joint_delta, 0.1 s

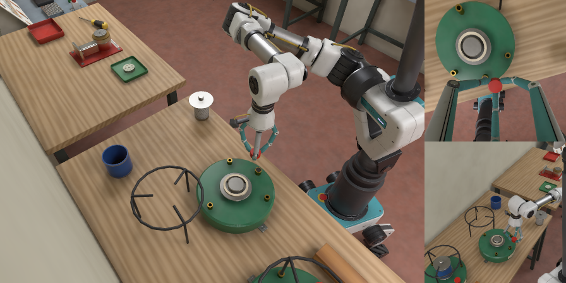R joints 126 37 -82 128 115 -96 -149, 485 -58 133, 0 0 -100, -47 -88 0, 28, tips 0 -19 199, 16 10 199, -19 12 199. Torso joints 157. Base. Camera 802 475 938, -20 -60 -78, -95 32 -1

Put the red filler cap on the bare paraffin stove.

R483458497495478518478485t500512496i485489494m515492495 B500500500
